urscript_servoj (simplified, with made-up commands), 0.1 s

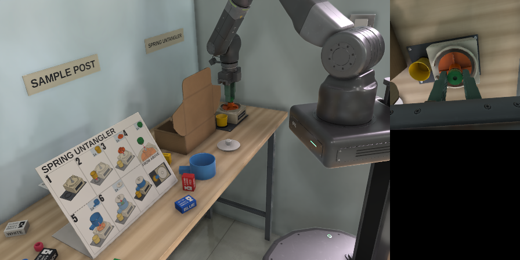R joints 57 57 86 0 36 167, 285 -463 846, 0 0 -100, -70 -72 0, 26. Torso joints 530. Base. Camera 556 774 1321, -8 -89 -44, -99 12 -7
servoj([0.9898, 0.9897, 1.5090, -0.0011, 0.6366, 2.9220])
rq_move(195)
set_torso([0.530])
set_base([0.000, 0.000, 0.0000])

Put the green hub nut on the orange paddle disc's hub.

servoj([0.9903, 0.9918, 1.5115, 0.0002, 0.6334, 2.7302])
rq_move(161)
